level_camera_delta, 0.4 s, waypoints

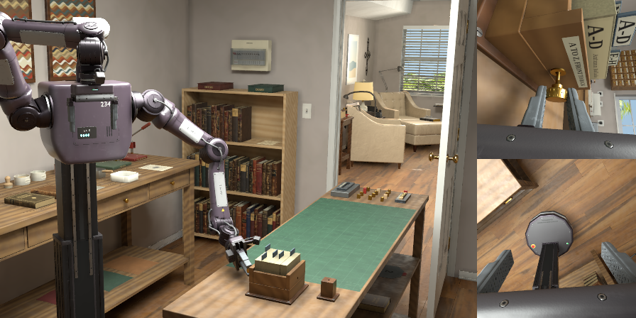R -413 235 1667, 0 100 0, -84 0 -55, 110. L 43 742 1873, 34 24 -91, -13 -94 -30, 24. Base. Camera 1650, 0 19 98, 100 -1 0

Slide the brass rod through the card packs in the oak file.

R499500501 L514500494484500507476 B500500500
